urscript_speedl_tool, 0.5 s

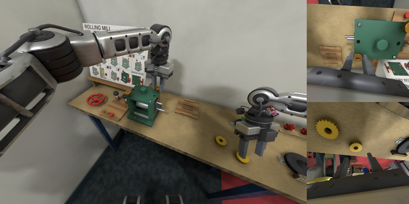R 355 393 138, 6 87 -50, 99 0 12, 55. L 21 287 393, 0 100 0, -83 0 56, 27. Base. Camera 1291, 0 70 72, 100 0 0

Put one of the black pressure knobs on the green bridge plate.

speedl(in_tool([0.000, 0.000, 0.000, 0.00, 0.00, 0.00]), a=5) # right
rq_move(126) # right
speedl(in_tool([0.000, 0.000, -0.032, 0.00, 0.00, -0.11]), a=5) # left
rq_move(179) # left
set_base([0.000, 0.000, 0.000])
